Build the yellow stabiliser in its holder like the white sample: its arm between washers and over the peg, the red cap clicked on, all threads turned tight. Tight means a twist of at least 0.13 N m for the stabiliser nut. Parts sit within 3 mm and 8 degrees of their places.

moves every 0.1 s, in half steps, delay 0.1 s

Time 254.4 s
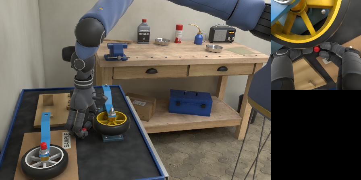C524 R464634455499600500462499407017t500480658i515519660m485520660e508504546

Rt500503500i500495500m500495500
Rt500503500i500495500m500495500
Rt500503500i500495500m500495500
Rt500503500i500499500m500495500
Rt500498500i500501500m500495500
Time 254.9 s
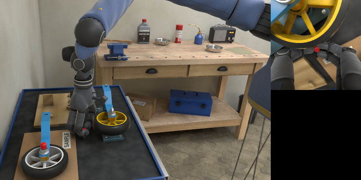C524 R464634455500600500462500407007t500484659i515513660m485514660e508504545

Rt500499500i500499500m500501500
Rt500501499i500498499m500500499
Rt500504498i500496499m500499499
R503498499i500497499
R503492499
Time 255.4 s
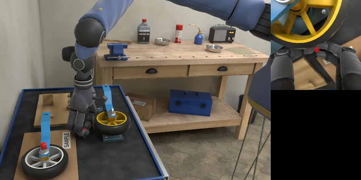C524 R464634455500600500462500407006t500484658i515512659m485512659e508504545

R503484499t500503499
R503478499
R503476499t500502500e503486493
R504482500e502490494
R505488498
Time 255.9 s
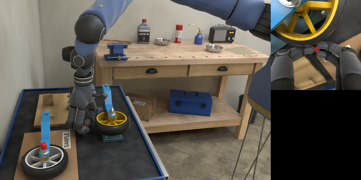C524 R464631455500600500462500407005t500485658i515512660m485512660e509502546

R503494499
hold
hold
hold
R503474497
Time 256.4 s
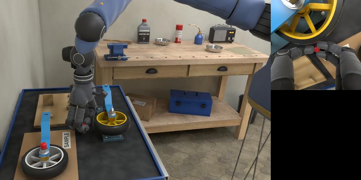C524 R464630455500600500462500407005t500484658i515512660m485512660e509501546

R503448497
R507418498
R515404499e519450507
R530400499e522444508
R548412497
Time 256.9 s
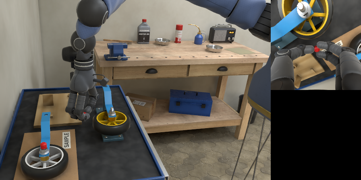C524 R465615455500600500462499407005t500484658i515512660m485512660e512493548

R572442495t500503498m500498499
R589472495i500497499
R585498495m500497499e505496515
R570510496t500503499
R544516497
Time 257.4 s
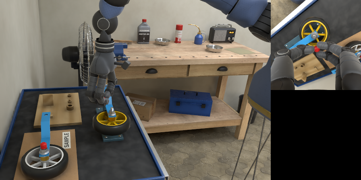C524 R483603455499600500462499407004t500485658i515512660m485512660e517485554

R520516497
R505510498
R503504497
hold
R504498500
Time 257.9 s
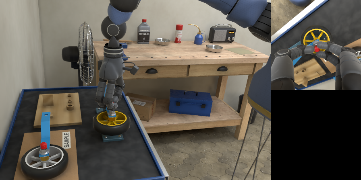C524 R488607454500600500462500407004t500485658i515512660m485511660e516487554

hold
R503498499
hold
R503498497497500501500
R503496497496500500500
R504496500
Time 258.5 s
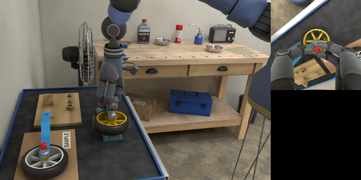C524 R489607454500600499462499407004t500485658i515512660m485511660e516487555

R504496500498500499500
R503498499
hold
hold
hold
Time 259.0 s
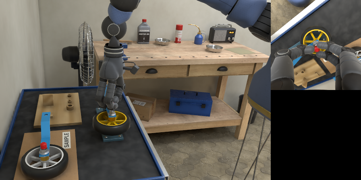C524 R489607454500600497462498407004t500485658i515512660m485511660e516488556

R503502499
R504508500
R504510500
R503508499
R503506497
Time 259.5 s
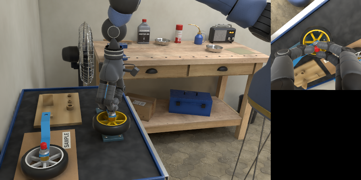C524 R489609454500600497462498407004t500485658i515512660m485511660e516489556

R503502497
hold
R503498499
hold
hold
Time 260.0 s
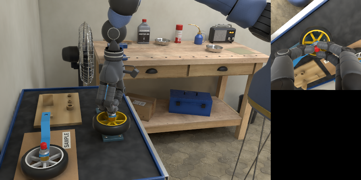C524 R489609454500600497462498407004t500485658i515511660m485511660e515489556

Rt500502499m500499499
Rt500501500i500499500m500499500
Rt500499500i500501500m500501500
Rt500498500i500502500m500502500
Rt500496500i500504500m500504500
Rt500496500i500505500m500505500
hold
Rt500499500i500503500m500503500
Ri500502500m500502500
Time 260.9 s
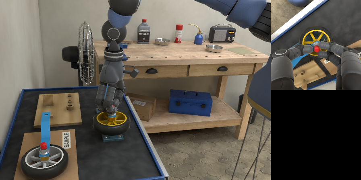C524 R489610454500600497462498407015t500480658i515517660m485517660e515490556

hold
R503494499
R503482499
R501468496e506482496
R497468486504500501500
R495478474506500500500
R496498477
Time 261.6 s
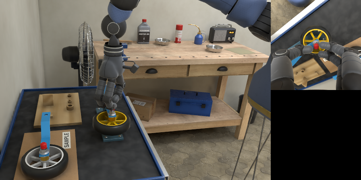C524 R488605453500600498462498407016t500480658i515518660m485518660e516486555

R497510486
R501516498
R504512501
R506516502
R504518500t500498503
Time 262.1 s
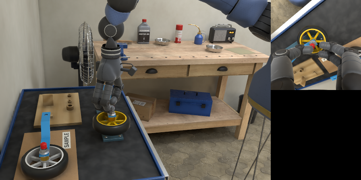C524 R487606451500600500462500407014t500482656i515518660m485518660e515487550

R504522500
R504526500t500496506
R504530500
R504532500t500495508
R503532497t500494509
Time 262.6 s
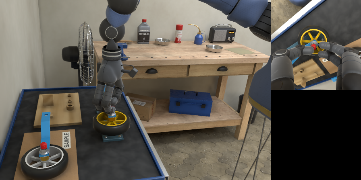C524 R488608452500600501462501407012t500483652i515518660m485518660e515488550

Rt500492511
Rt500491513
Rt500490514
R503528497t500489515
R502514494t500489516
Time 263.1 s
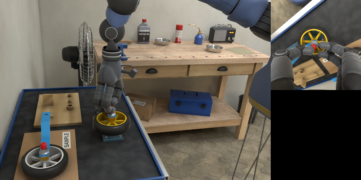C524 R488608452500600501462501407012t500484652i515518660m485518660e514488550

R500496494t500488516e502498505
R501480496t500487515e507488509
R506468502t500488512e510484514
R509462510
R510464512t500498500
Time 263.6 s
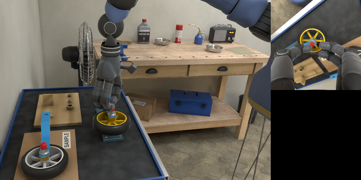C524 R487603451500600501463501407022t500474667i515518660m485518660e516485550

R510476508t500507491
R506488502t500509490
R501494496t500507492
hold
R503498499
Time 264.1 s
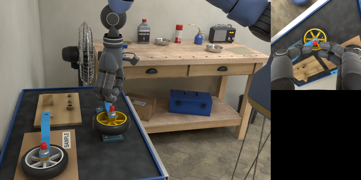C524 R488598453500600500462500407017t500479660i515518660m485518660e518482553

hold
hold
hold
R503474497t500491500i500509500m500509500
R503450497t500483501i500517502m500518502
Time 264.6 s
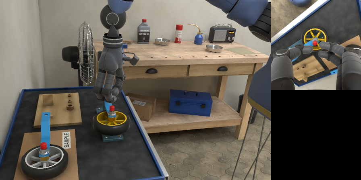C524 R488598453500600500462500407016t500480659i515518660m485518660e518482553

R505422498t500482508i500524515m500525515e521462506
R511406500t500477517i500520516m500521516e528452506
R522396500t500483515e530450507
R532400501i500509505m500508506e529454509
R542408503e530456511
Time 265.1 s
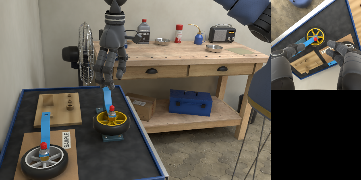C524 R490579453500600500462499407071t500452674i515545676m485546675e524472555

R548414503e532456512
R542430503t500499500e536452507
R532450501e536450501
R518474498e523468496
hold
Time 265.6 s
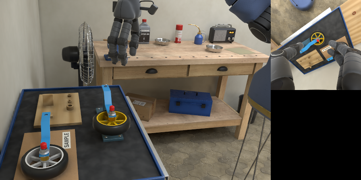C524 R500559454500600500462500407080t500448677i515550678m485550678e534458557

hold
hold
hold
hold
hold
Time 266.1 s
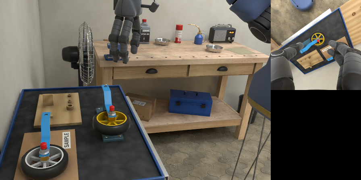C524 R500558454500600500462500407080t500448677i515550678m485550678e535456557

hold
hold
hold
hold
hold
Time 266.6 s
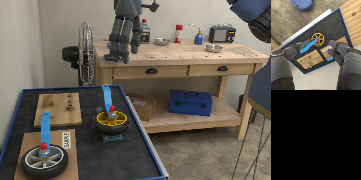C524 R500558454500600500462500407080t500448677i515550678m485550678e535456557

hold
hold
hold
hold
hold
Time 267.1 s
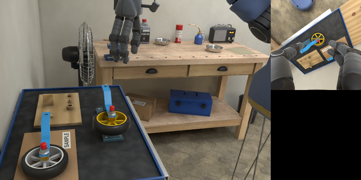C524 R500558454500600500462500407080t500448677i515550678m485550678e535456557

done
